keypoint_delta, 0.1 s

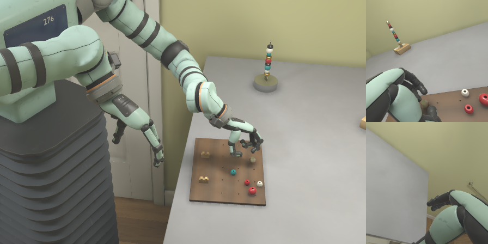R -81 566 681, 0 100 0, 84 0 -55, 81, tips 13 -10 103, 18 89 104, 3 90 105. L 171 818 957, 15 92 -37, -93 1 -37, 14, tips 14 -21 91, 14 -58 92, 6 -37 62. Base. Camera 875, 0 60 80, 100 0 0

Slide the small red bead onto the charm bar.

R500500499499500501499500501 L489515469502498495509498501t500500500i500500500m500500499 B500500500
